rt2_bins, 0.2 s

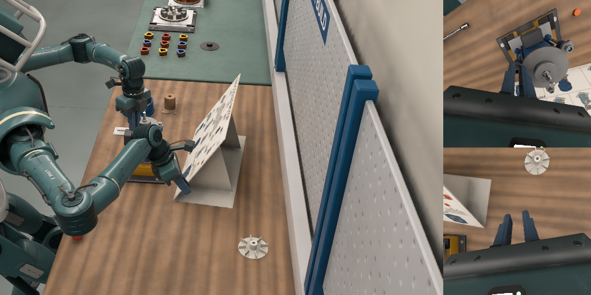R 427 -403 184, 47 -15 -87, -29 -96 0, 20. L 417 -62 190, 0 0 -100, 93 36 0, 9. Base. Camera -164 -1517 1211, 44 69 -57, 86 -50 6

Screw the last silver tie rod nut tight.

0 128 128 128 128 128 128 209 128 128 128 128 128 127 199 128 128 128
